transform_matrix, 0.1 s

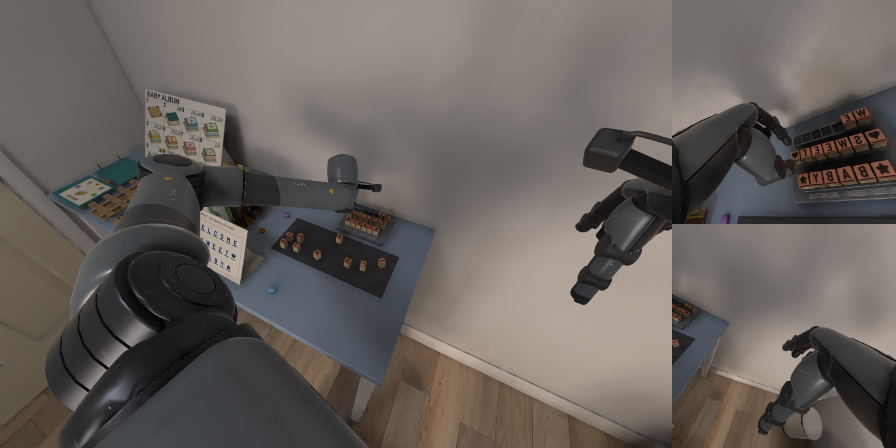R 441 -52 382, 0 0 -100, 100 0 0, 96, tips 17 -13 122, 29 106 123, 6 107 125, -18 107 121. L 615 425 68, -1 0 -100, -85 -53 1, 10, tips 17 -27 123, 25 -65 125, 6 -43 72, -13 -41 62. Camera 112 53 621, 53 45 -72, 65 -76 0
right matrix: 0.000 1.000 -0.001 0.441 1.000 0.000 0.000 -0.052 0.000 -0.001 -1.000 0.382; gripper: 0.096; thumb: 0.017 -0.013 0.122; index: 0.029 0.106 0.123; middle: 0.006 0.107 0.125; ring: -0.018 0.107 0.121
left matrix: 0.533 -0.846 -0.013 0.615 -0.846 -0.533 0.004 0.425 -0.010 0.009 -1.000 0.068; gripper: 0.010; thumb: 0.017 -0.027 0.123; index: 0.025 -0.065 0.125; middle: 0.006 -0.043 0.072; ring: -0.013 -0.041 0.062

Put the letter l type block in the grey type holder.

right matrix: 0.000 1.000 0.000 0.441 1.000 0.000 0.000 -0.053 0.000 0.000 -1.000 0.382
left matrix: 0.556 -0.831 -0.014 0.596 -0.831 -0.556 0.002 0.404 -0.009 0.010 -1.000 0.071; gripper: 0.011; thumb: 0.017 -0.028 0.123; index: 0.025 -0.066 0.125; middle: 0.006 -0.044 0.074; ring: -0.013 -0.040 0.066
